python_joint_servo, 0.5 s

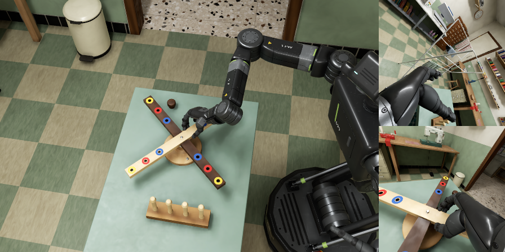R joints 97 34 -92 102 46 -98 136, 593 -177 89, 35 14 -92, 45 -89 3, 29, tips 14 24 124, 23 68 126, 7 68 125, -10 42 56, -22 41 51. L joints -1 60 79 142 77 -92 129, 330 420 377, 88 -46 -6, -42 -84 34, 96, tips 15 12 123, 21 -106 124, 4 -106 125, -13 -107 122, -28 -104 102. Torso joints 206. Base. Camera 686 693 1464, -6 -54 -84, -99 16 -4
right.servo_j([1.689, 0.597, -1.612, 1.773, 0.801, -1.714, 2.365])
right.gripper.move(0.029)
right.move_thumb(0.014, 0.024, 0.124)
right.move_index(0.023, 0.068, 0.126)
right.move_middle(0.007, 0.068, 0.125)
right.move_ring(-0.010, 0.042, 0.056)
right.move_little(-0.022, 0.041, 0.051)
left.servo_j([-0.020, 1.055, 1.382, 2.484, 1.336, -1.603, 2.253])
left.gripper.move(0.096)
left.move_thumb(0.015, 0.012, 0.123)
left.move_index(0.021, -0.106, 0.124)
left.move_middle(0.004, -0.106, 0.125)
left.move_ring(-0.013, -0.107, 0.122)
left.move_little(-0.028, -0.104, 0.102)
torso.move(0.206)
base.move(0.000, 0.000, 0.000)

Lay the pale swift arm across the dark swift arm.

right.servo_j([1.676, 0.628, -1.617, 1.796, 0.794, -1.660, 2.404])
right.gripper.move(0.014)
right.move_thumb(0.020, 0.068, 0.104)
right.move_index(0.020, 0.043, 0.116)
right.move_middle(0.005, 0.046, 0.115)
right.move_little(-0.021, 0.041, 0.051)
left.servo_j([-0.020, 1.053, 1.381, 2.484, 1.335, -1.602, 2.253])
